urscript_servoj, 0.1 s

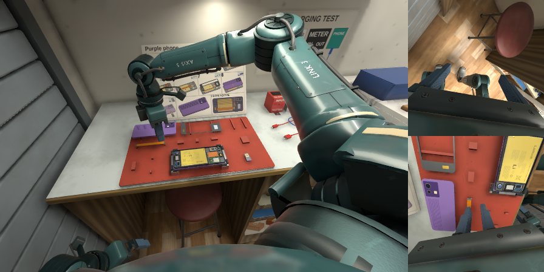R joints 109 34 -116 88 -73 76 -32, 510 -176 931, -1 0 -100, -99 16 1, 21. L joints 6 24 -41 113 -147 80 -130, 325 54 689, 10 -38 -92, 4 -92 38, 110. Torso joints 354. Base. Head -37 42. Camera 97 -50 1289, 60 -45 -67, -60 -80 0
servoj([1.8963, 0.5884, -2.0167, 1.5422, -1.2716, 1.3327, -0.5504]) # right
rq_move(206) # right
servoj([0.1020, 0.4234, -0.7236, 1.9806, -2.5651, 1.4006, -2.2641]) # left
rq_move(0) # left
set_torso([0.354])
set_base([0.000, 0.000, 0.0000])
set_head([-0.6394, 0.7278])

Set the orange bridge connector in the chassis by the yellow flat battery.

servoj([1.8626, 0.4799, -2.0156, 1.3945, -1.2494, 1.3293, -0.3436]) # right
set_base([0.000, 0.000, -0.0001])
set_head([-0.6384, 0.7279])
